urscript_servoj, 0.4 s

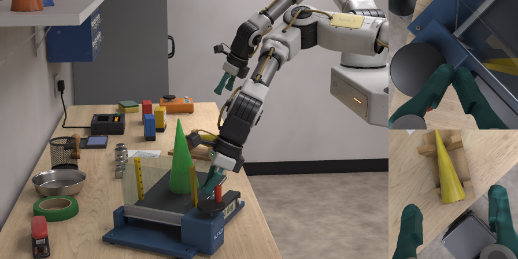R joints 85 53 63 121 85 -37 71, 439 -388 224, 38 -19 -90, -52 -85 -4, 69. L joints -37 80 -61 100 -68 -48 -73, 548 261 136, 42 3 -90, 5 -100 -1, 0. Torso joints 884. Camera 660 1580 645, -6 -96 -27, -100 7 -1
servoj([1.4855, 0.9275, 1.0979, 2.1095, 1.4798, -0.6389, 1.2473]) # right
rq_move(9) # right
servoj([-0.6530, 1.3900, -1.0663, 1.7525, -1.1880, -0.8413, -1.2681]) # left
rq_move(255) # left
set_torso([0.884])

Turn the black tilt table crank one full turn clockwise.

servoj([1.4826, 0.9267, 1.0986, 2.1099, 1.4798, -0.6411, 1.2503]) # right
servoj([-0.6502, 1.3713, -1.0633, 1.8916, -1.1076, -0.8935, -1.4206]) # left
rq_move(254) # left
